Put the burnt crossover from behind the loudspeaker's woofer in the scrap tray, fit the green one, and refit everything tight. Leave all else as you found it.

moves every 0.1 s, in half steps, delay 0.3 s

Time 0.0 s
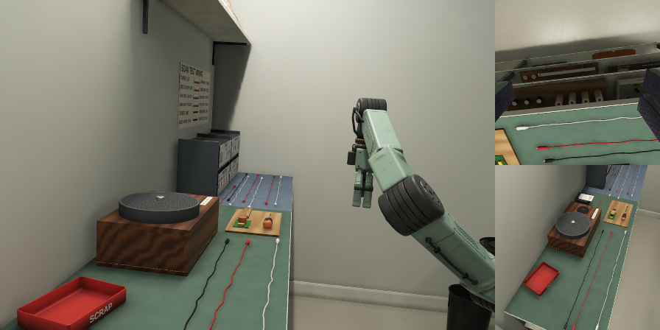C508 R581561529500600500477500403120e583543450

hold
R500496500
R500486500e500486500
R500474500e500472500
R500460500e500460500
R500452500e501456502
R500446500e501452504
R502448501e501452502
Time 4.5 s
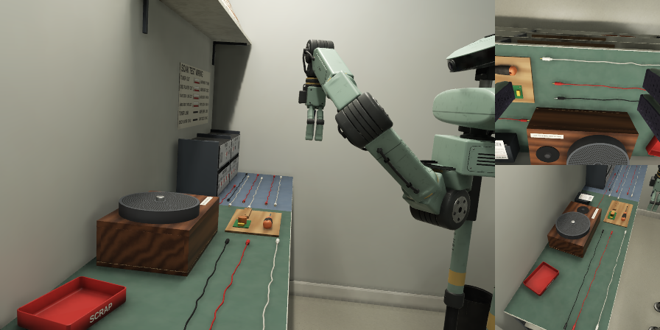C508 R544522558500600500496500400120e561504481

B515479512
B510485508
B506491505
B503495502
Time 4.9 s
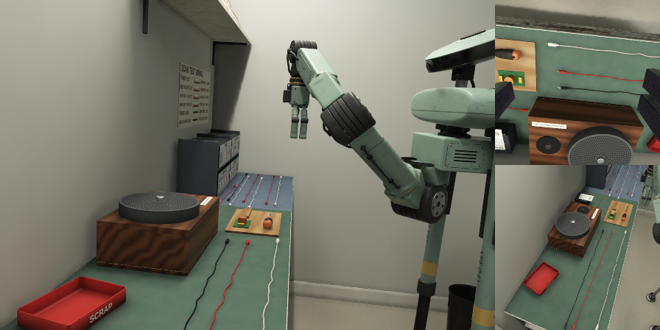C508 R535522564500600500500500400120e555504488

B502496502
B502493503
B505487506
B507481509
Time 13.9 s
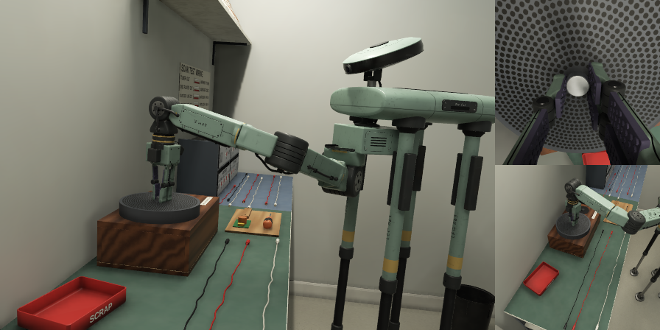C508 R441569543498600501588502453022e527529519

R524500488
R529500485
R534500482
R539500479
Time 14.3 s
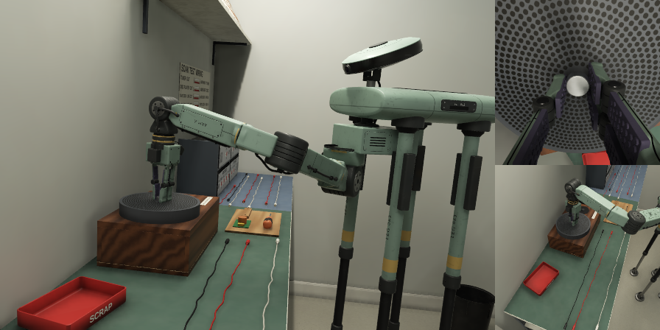C508 R441569543498600501588502453022e528529519

R539500477
R539502477
R539502477
R539504477
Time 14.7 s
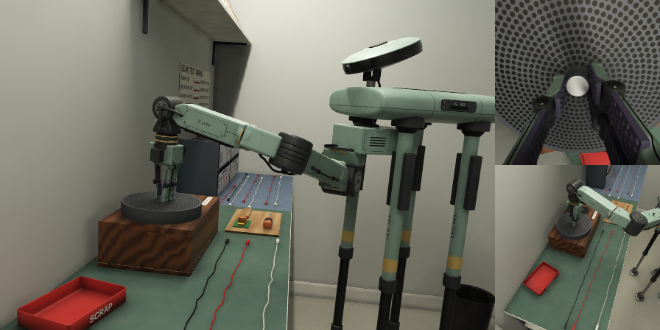C508 R443568542496600502588504453022e530529517

R539504477
R537504479
R535504478
R534504480
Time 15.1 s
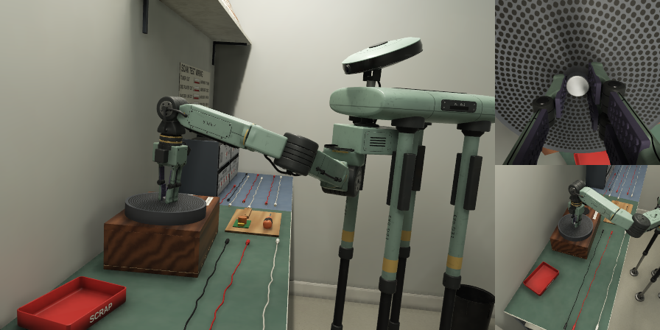C508 R447568539496600501589504454022e534529514

R532504480
R532504482
R529504483
R527504485
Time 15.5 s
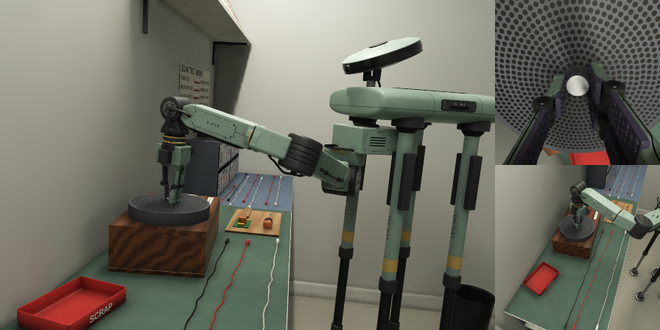C508 R450568538496600501589504454022e536530513

hold
R515504490
R508504494
hold
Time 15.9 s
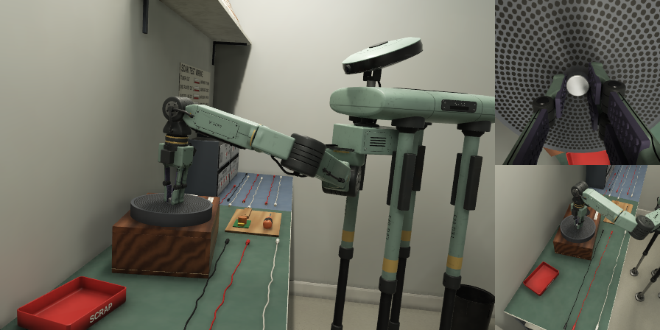C508 R451568537497600501589504454022e538530512

hold
R505502495
R503498497
R501488498
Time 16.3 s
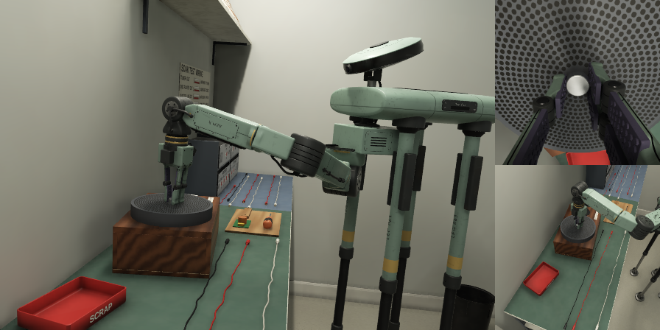C508 R451568537497600501589503454022e537530512

R502476499
R503464497
R505456495
R514438485
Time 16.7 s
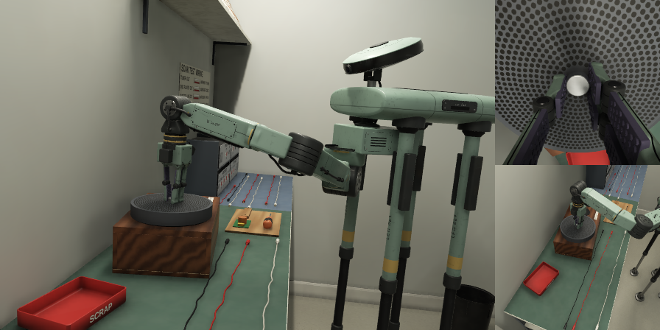C508 R451566537500600500588501453022e535528514

R524426471
R552450439
R576488411
R589508394
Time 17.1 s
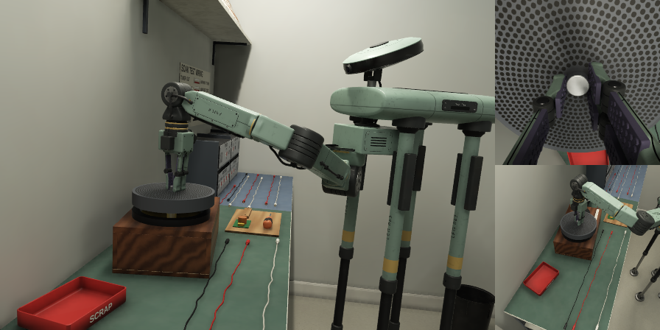C508 R453556535500600500588500453022e536525515

R591510394
R588510395e597494472
R588510395e598488481
R591508394e591496485
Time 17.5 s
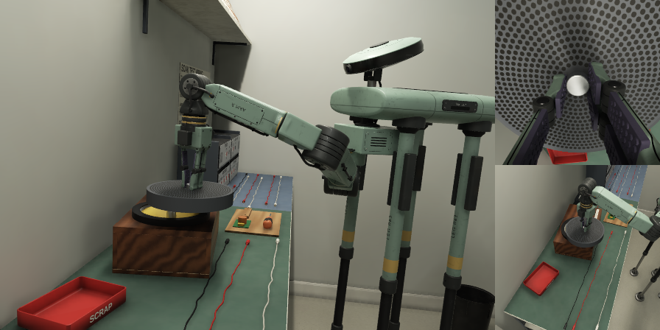C508 R470554515499600500588501453022e555524506

R591512394
R588516395
R582528402e569516492
R560564431e561512496
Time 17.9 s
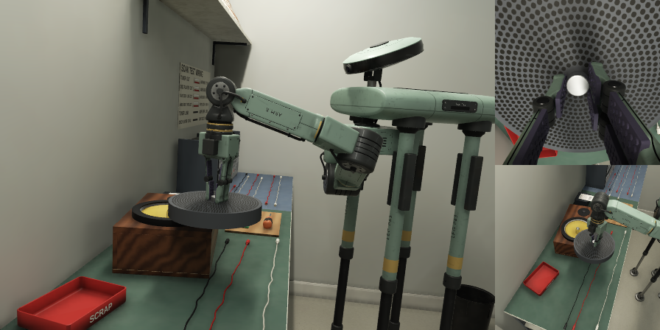C508 R489556493499600500588501453022e574524503

R533606461e546528492
R509630488e528550487
R501634496
R499614502
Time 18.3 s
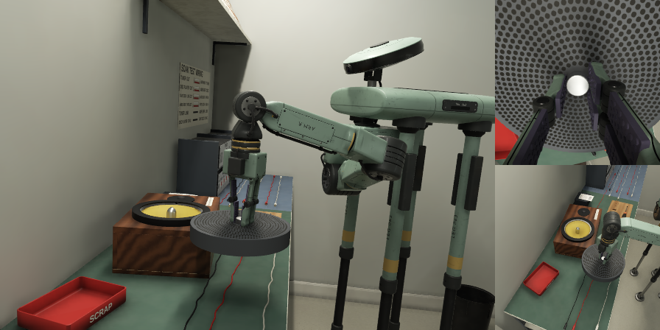C508 R502568479500600500588500453022e587529501

R499588502
R499560502
R500542500
R500522500
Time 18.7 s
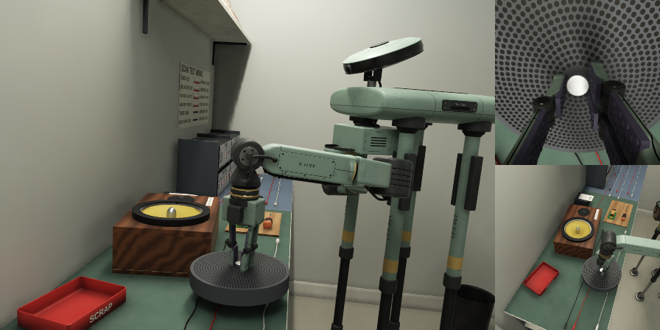C508 R502592478500600500588500453022e589540499

hold
hold
hold
hold
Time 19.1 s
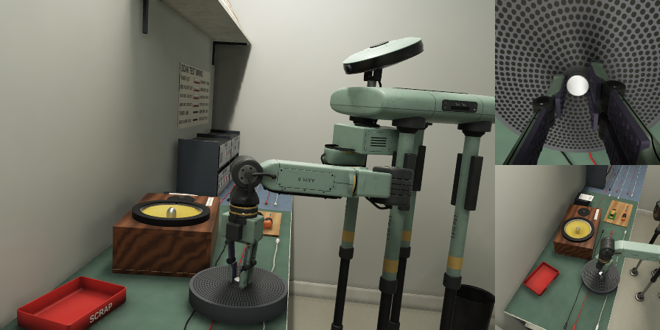C508 R502598478500600500588500453022e590543499

hold
R498498501
hold
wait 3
R500504500
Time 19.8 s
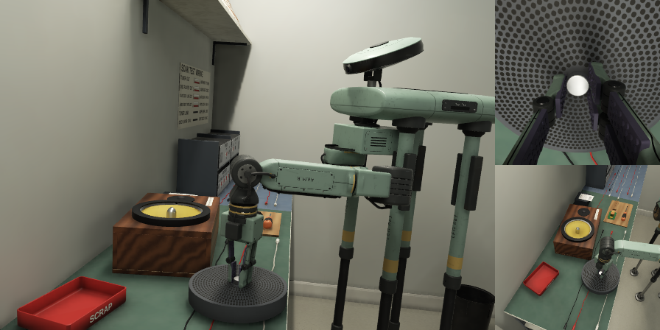C508 R502598478500600500588500453022e590543499

R500508500
R500510500
R500500500
R498498501
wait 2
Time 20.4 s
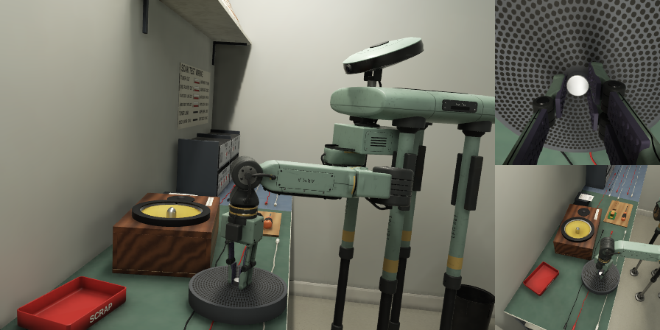C508 R502599478499600500588501453022e590543498

hold
hold
hold
R499500502
R498502501500500500522
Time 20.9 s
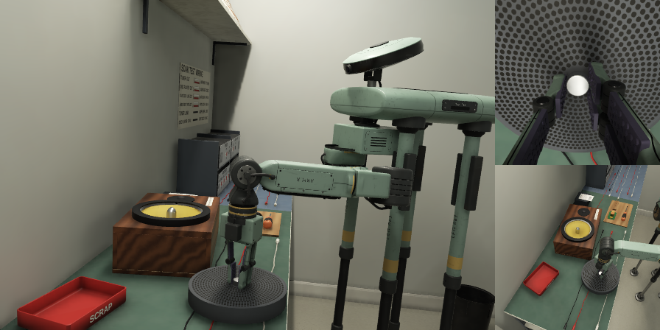C508 R501599478500600500588500453022e589543498

hold
hold
hold
hold
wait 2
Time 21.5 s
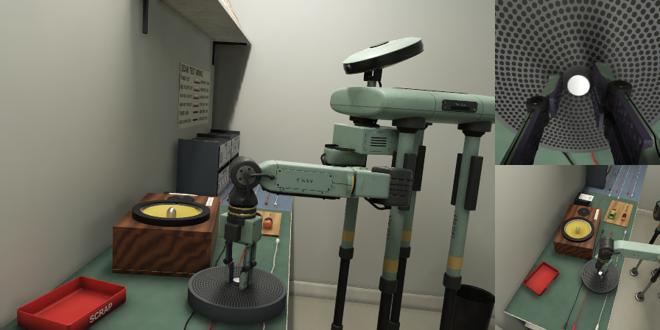C508 R501599479500600500588500453039e589543498

hold
hold
hold
R502500499
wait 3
R500470500
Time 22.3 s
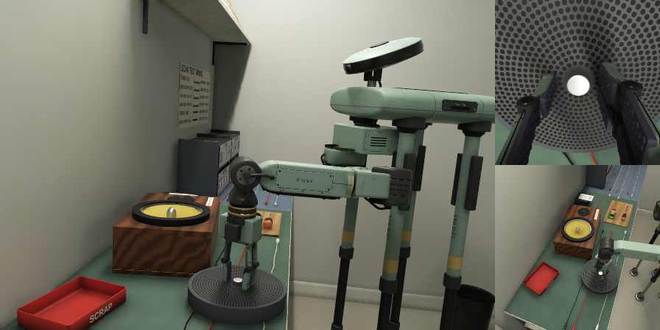C508 R501599478500600500588500453044e589543498

R497436503500500500496
R477408523
R454402546
R430414568
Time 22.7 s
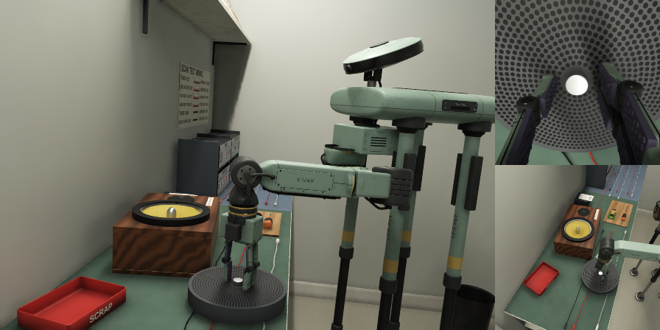C508 R501595478500600500588500453044e589540499

R415430585
R404452596
R401466599
R401478599
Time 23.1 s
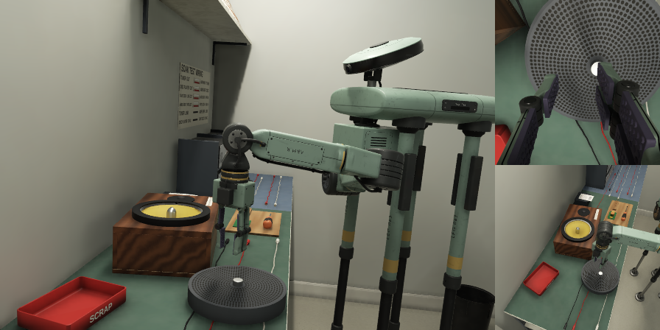C508 R493578486500600500588500453040e582533500

R398482601
R401484599
R398484601
R398484601
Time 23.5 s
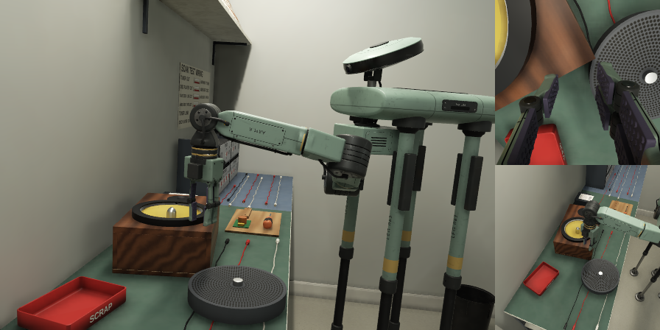C508 R471570509500600500588500453040e556526505

R399484599
R398482601
R406484595
R421488578
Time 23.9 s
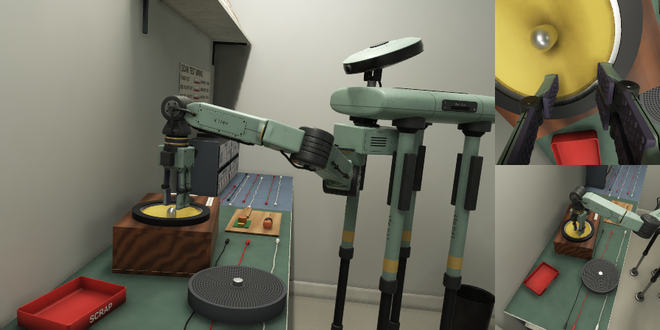C508 R449566529501600500588500453040e533524517

R444492553
R469494529
R489498509
hold
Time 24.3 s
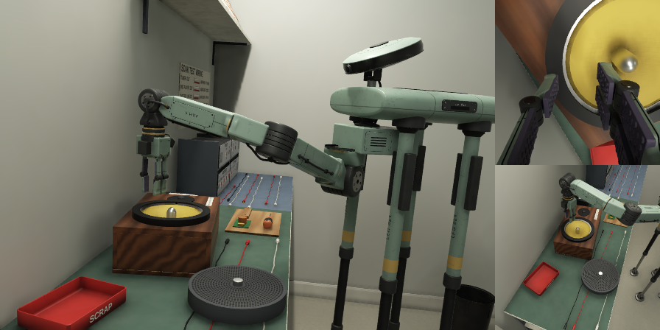C508 R432564547501600500588499453040e516524532

hold
hold
R501526498
R501552498
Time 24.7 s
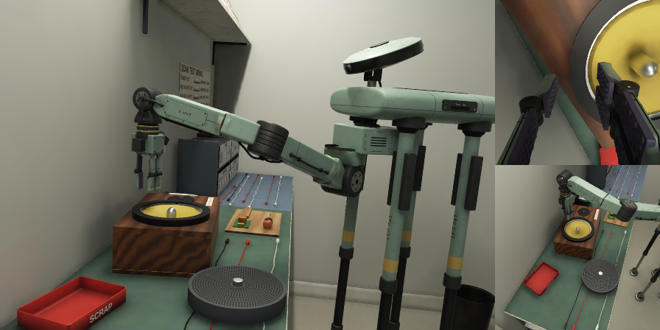C508 R429563549500600500588500453040e515524533

R499558498
R499546498
R500524500
hold
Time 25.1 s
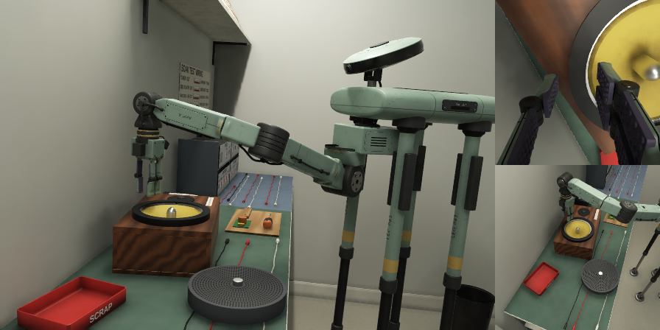C508 R429570549500600500588500453040e516528531

hold
R500498500500500500474
hold
hold
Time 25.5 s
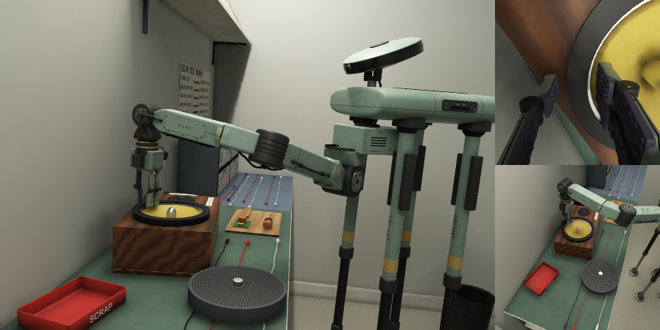C508 R429574549500600500588500453040e516529530

hold
hold
hold
hold
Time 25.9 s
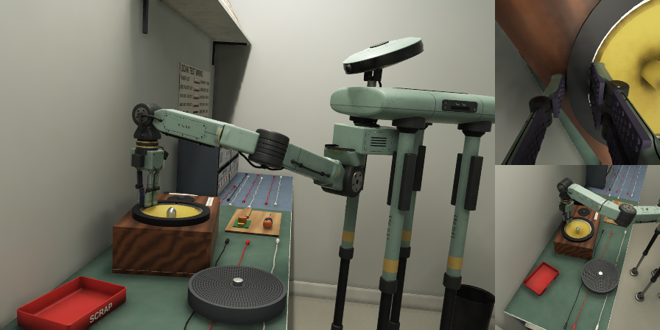C508 R429574549500600500588500453023e516529530

hold
hold
hold
hold
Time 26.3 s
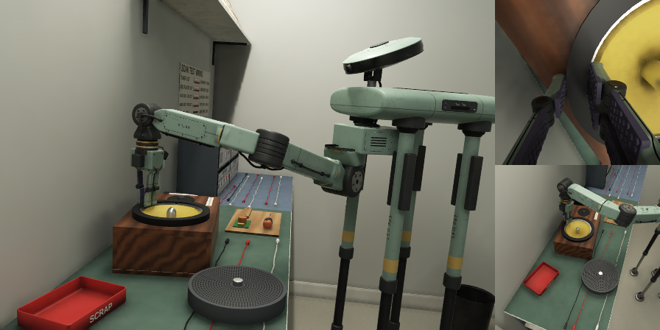C508 R429574549500600500588500453023e516529530

hold
R500486500
R500474500
R500466500
R502464501
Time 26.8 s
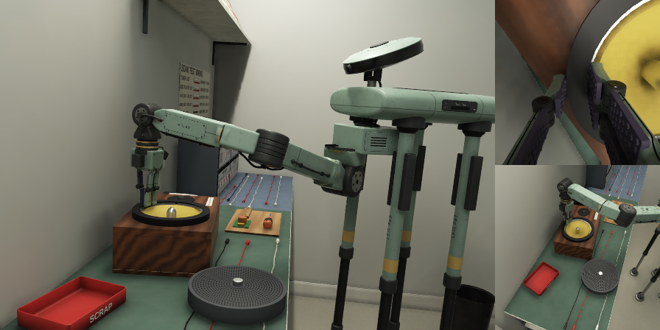C508 R429574549500600500588500453022e516529530

R502446499
R509432488
R537442456
R568472419
